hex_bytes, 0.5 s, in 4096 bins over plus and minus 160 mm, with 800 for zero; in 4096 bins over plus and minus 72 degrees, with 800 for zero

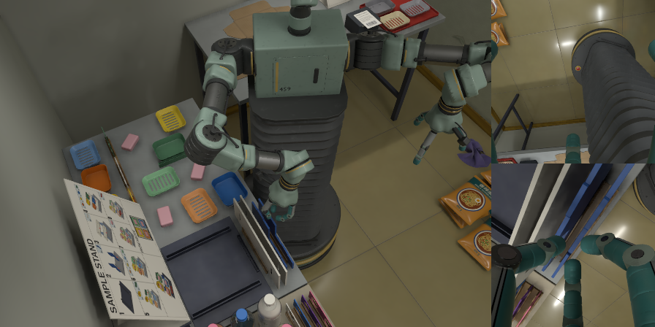R 39 1275 703, -28 95 -14, 85 31 43, 19, tips 0 -17 146, 15 8 146, -15 8 146. L 492 1041 796, 0 100 0, -67 1 -74, 142, tips 0 82 147, 71 -41 147, -71 -41 147. Base. Camera 1419, -3 82 58, 100 4 0

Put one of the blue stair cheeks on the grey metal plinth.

7F88889548017FD7F2DDD800800800800800800800800800800800800800800800000800800800800800800800800800800800800
